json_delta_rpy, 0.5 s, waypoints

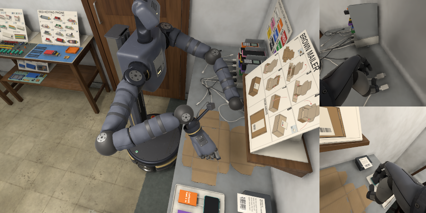R 499 -399 1048, 24 24 -94, 71 -71 0, 13, tips 17 28 106, 17 67 108, 6 43 74, -10 40 66, -22 39 60. L 664 74 815, 50 8 -86, 16 -99 0, 13, tips 17 -27 106, 17 -67 108, 6 -44 74, -10 -41 66, -21 -39 59. Base. Camera 471 -806 1804, -27 58 -77, 93 35 -6

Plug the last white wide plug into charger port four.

{"right": {"position": {"x": 0.0, "y": 0.2, "z": 0.2}, "grip": 0.14, "thumb": {"thumb_x": 0.1, "thumb_y": -0.5, "thumb_z": -0.3}, "index": {"index_x": 0.0, "index_y": 0.7, "index_z": -0.7}, "middle": {"middle_x": 0.0, "middle_y": 0.0, "middle_z": 0.1}, "ring": {"ring_x": -0.1, "ring_y": 0.0, "ring_z": -0.1}, "little": {"little_x": 0.3, "little_y": 0.0, "little_z": 0.1}}, "left": {"position": {"x": 17.9, "y": 12.0, "z": -37.4}, "rotation": {"roll": -4.3, "pitch": -1.8, "yaw": -2.4}, "thumb": {"thumb_x": 0.0, "thumb_y": 0.4, "thumb_z": -0.1}, "index": {"index_x": -0.2, "index_y": -0.6, "index_z": 0.3}, "middle": {"middle_x": -0.8, "middle_y": -0.1, "middle_z": -0.2}, "ring": {"ring_x": 0.0, "ring_y": 0.0, "ring_z": -0.2}, "little": {"little_x": 0.0, "little_y": 0.2, "little_z": -0.4}}}
